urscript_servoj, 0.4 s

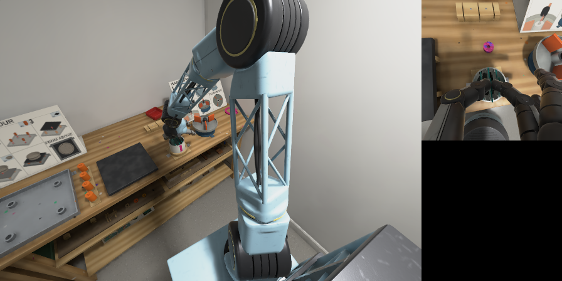R joints 24 21 32 123 118 -20 -31, 711 11 131, 48 -8 -87, -1 -100 9, 0, tips 0 -13 174, 30 95 176, 0 7 177, -30 101 174. Torso joints 452. Base. Camera 12 164 757, 63 -34 -70, -48 -88 0
servoj([0.4177, 0.3593, 0.5607, 2.1482, 2.0661, -0.3433, -0.5454])
rq_move(255)
set_thumb([0.000, -0.013, 0.174])
set_index([0.030, 0.095, 0.176])
set_middle([0.000, 0.007, 0.177])
set_ring([-0.030, 0.101, 0.174])
set_torso([0.452])
set_base([0.000, 0.000, 0.0000])

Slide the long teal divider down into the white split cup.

servoj([0.4153, 0.3622, 0.5575, 2.1479, 2.0615, -0.3414, -0.5404])
set_thumb([0.000, -0.014, 0.174])
set_middle([0.000, 0.008, 0.177])
set_base([0.000, 0.000, 0.0001])
